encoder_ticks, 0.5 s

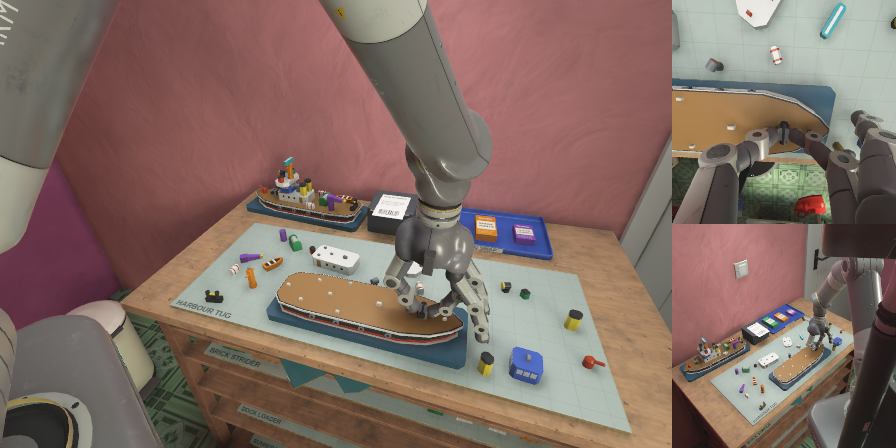R joints 8 32 2 110 -12 45 45, 568 -54 75, -1 2 -100, 45 -90 -2, 12, tips 0 -19 175, 30 96 176, 0 16 178, -30 94 176. Torso joints 702. Base. Camera 191 -269 505, 56 64 -53, 73 -68 -5
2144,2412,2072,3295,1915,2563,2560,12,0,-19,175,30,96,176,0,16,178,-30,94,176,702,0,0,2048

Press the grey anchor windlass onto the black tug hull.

2144,2411,2071,3296,1915,2564,2559,27,0,-27,176,30,113,166,0,24,178,-30,111,167,702,0,0,2048
